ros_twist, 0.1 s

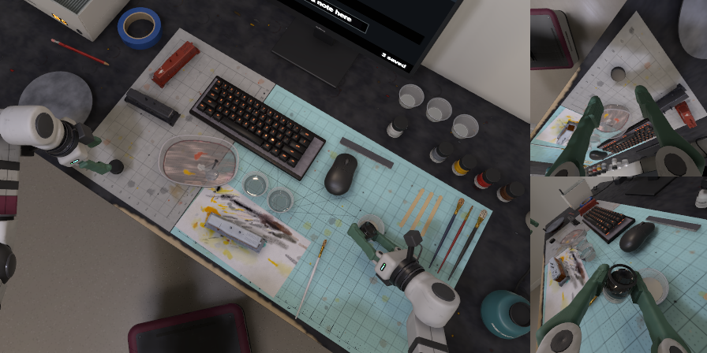R 286 -495 71, 81 35 -46, 2 -81 -59, 29. L 560 32 112, 5 -22 -97, 97 23 0, 52. Camera 176 -234 1015, 28 -8 -96, -21 -98 2

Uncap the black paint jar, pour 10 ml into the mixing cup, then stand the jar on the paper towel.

right_twist: {linear: {x: -0.002, y: 0.002, z: 0.000}, angular: {x: 0.27, y: 0.18, z: -0.01}}
right_gripper: {position: 0.000}
left_twist: {linear: {x: 0.000, y: 0.000, z: 0.000}, angular: {x: 0.00, y: 0.00, z: 0.00}}
left_gripper: {position: 0.052}
